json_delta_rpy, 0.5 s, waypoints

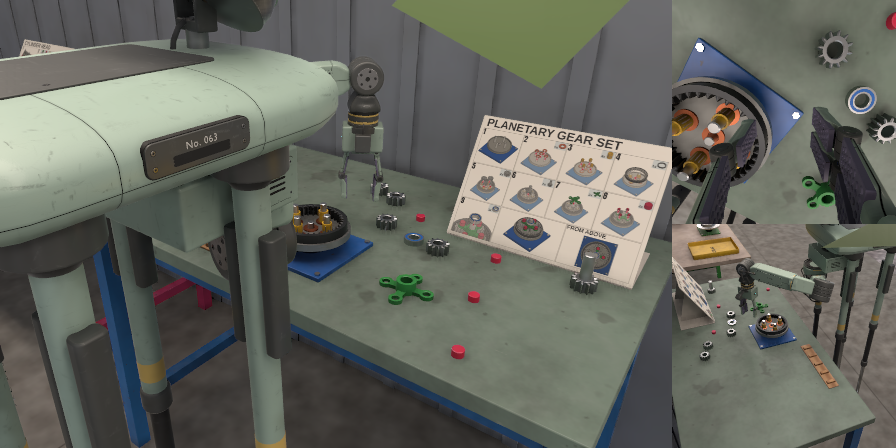R 621 64 127, -2 1 -100, 59 -81 -1, 55. Base. Camera -328 -575 600, 72 54 -44, 60 -80 1

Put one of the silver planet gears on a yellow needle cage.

{"arm": {"position": {"x": 96.4, "y": -9.7, "z": -50.4}, "rotation": {"roll": -0.4, "pitch": -1.0, "yaw": -5.8}, "grip": 0.51}, "base": {"forward": -0.1, "left": 0.1, "turn_left": 0.0}}
